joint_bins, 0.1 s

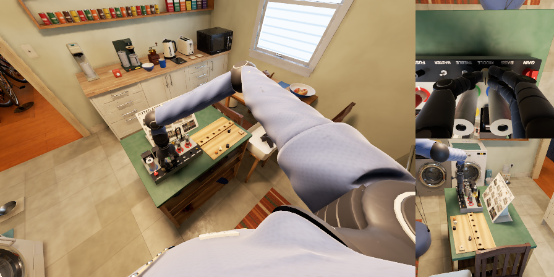R joints 86 13 -112 101 -68 -10 68, 662 77 934, 1 0 -100, -34 94 0, 11, tips 0 -16 176, 15 18 178, -15 17 178. Torso joints 902. Base. Head -17 49. Camera 149 -11 1718, 62 -20 -76, -29 -96 1

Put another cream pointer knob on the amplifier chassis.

128 128 128 128 128 128 128 39 128 126 128 128 129 128 128 128 128 128 128 128 128 128 128
